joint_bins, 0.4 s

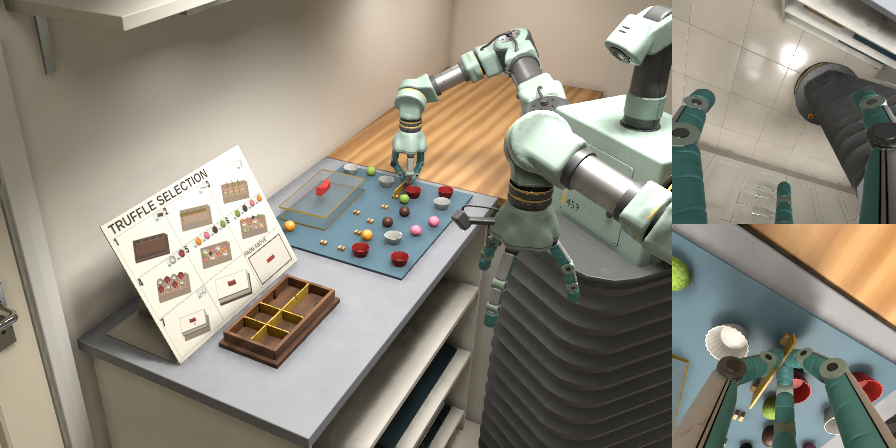R joints 71 120 -100 100 -105 73 10, 109 -672 886, 0 0 -100, -60 80 0, 0, tips 0 -8 147, 6 4 146, -6 5 146. L joints 114 43 -85 112 -111 128 -63, 409 192 1158, 0 0 -100, 0 -100 0, 142, tips 0 82 147, 71 -41 147, -71 -41 147. Torso joints 380. Base. Camera 1008 903 1786, -35 -79 -50, -92 40 0

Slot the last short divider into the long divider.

121 135 149 131 128 147 119 18 128 128 128 128 127 128 127 127 128 127 128 128 128 128 128 128 255 128 128 128 128 128 128 128 128 128 129 128 128 128
